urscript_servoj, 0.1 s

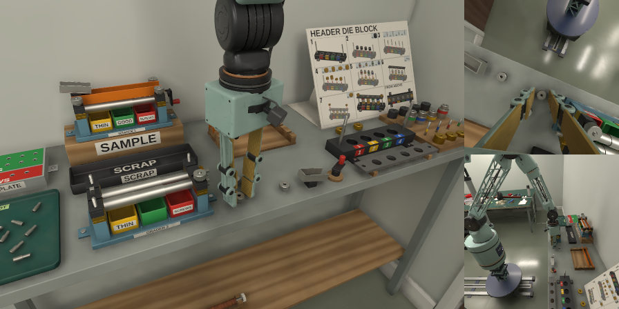R joints 2 40 118 0 22 -17, 698 -24 33, 0 0 -100, -26 97 0, 37. Torso joints 147. Base. Camera 235 219 472, 75 -36 -56, -42 -91 3
servoj([0.0356, 0.7040, 2.0601, -0.0011, 0.3821, -0.2961])
rq_move(201)
set_torso([0.147])
set_base([0.000, 0.000, 0.0000])

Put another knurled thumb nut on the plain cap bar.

servoj([0.0355, 0.7063, 2.0626, -0.0015, 0.3733, -0.2956])
set_base([0.000, 0.000, -0.0004])
